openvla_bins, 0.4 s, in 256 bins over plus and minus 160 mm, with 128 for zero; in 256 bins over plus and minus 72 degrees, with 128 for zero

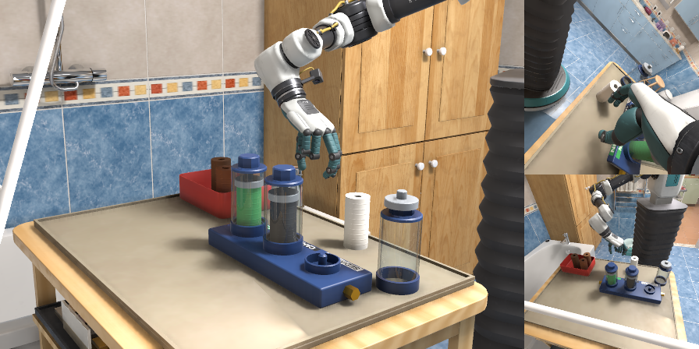R 107 -14 1244, -1 97 25, 67 19 -72, 59, tips 15 10 124, 24 84 125, 6 84 125, -10 40 66, -21 40 59. Base. Camera 1244, 0 -97 -25

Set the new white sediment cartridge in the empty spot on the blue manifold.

172 144 82 128 126 126 156 128 128 128 128 128 128 128 128 128 128 128 128 128 128 128 128 128 128
